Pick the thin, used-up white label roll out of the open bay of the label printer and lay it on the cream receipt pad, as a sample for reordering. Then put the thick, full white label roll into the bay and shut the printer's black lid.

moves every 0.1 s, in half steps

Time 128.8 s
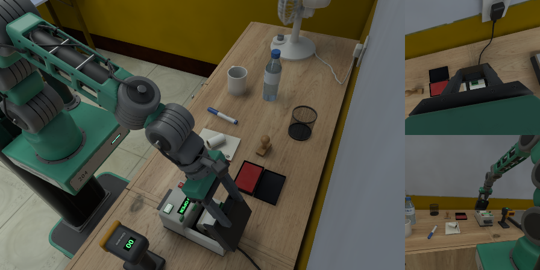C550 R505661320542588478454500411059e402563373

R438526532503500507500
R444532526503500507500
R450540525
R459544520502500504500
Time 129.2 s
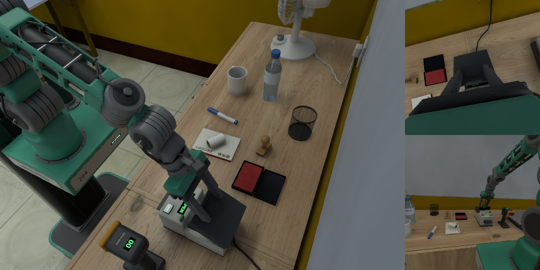C550 R493668326540589479454500411059e395560376

R468544517502500504500
R476540512502500504500
R484534508
R492524504502500501500
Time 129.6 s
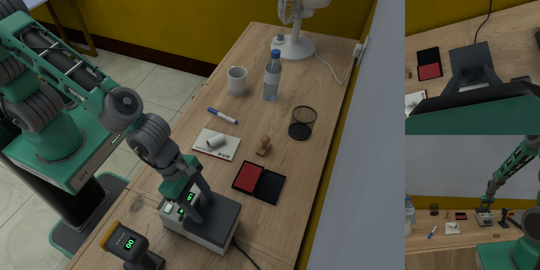C550 R489676328538590480454500411059e395561377

R497514500
R497512500
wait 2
R487474508500500503513
R476434512500500503527
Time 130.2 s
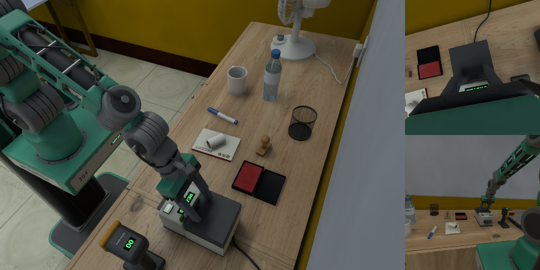C550 R488672329538591480454500411059e394560377

R472402515
R471402513502500501540
R473402513502500501540
R473408513500500500532
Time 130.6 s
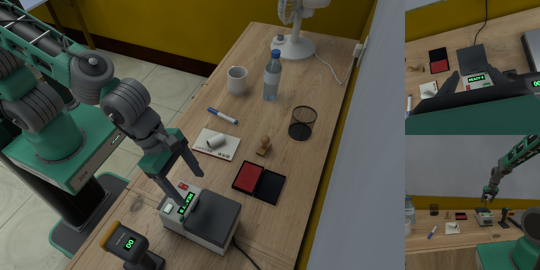C550 R482652332538590480454500411081e380556384

R481442509
R493478503
hold
hold
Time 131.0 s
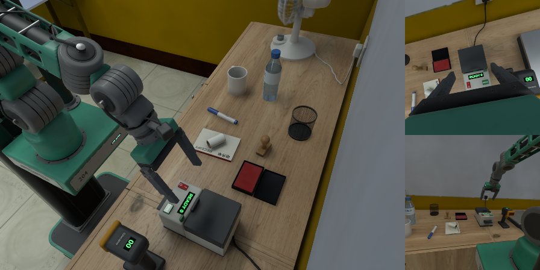C550 R480647333538590480454500411100e376555386

hold
hold
hold
hold
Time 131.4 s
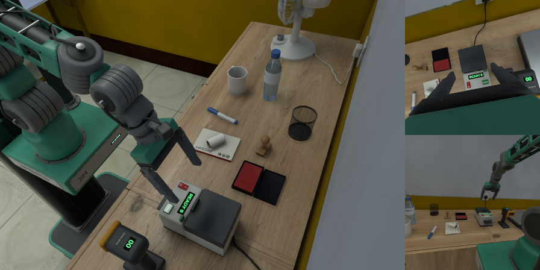C550 R480647333538590480454500411100e376555386

hold
hold
hold
hold
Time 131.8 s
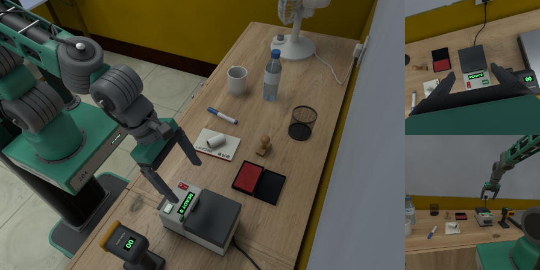C550 R480647333538590480454500411100e376555386

done
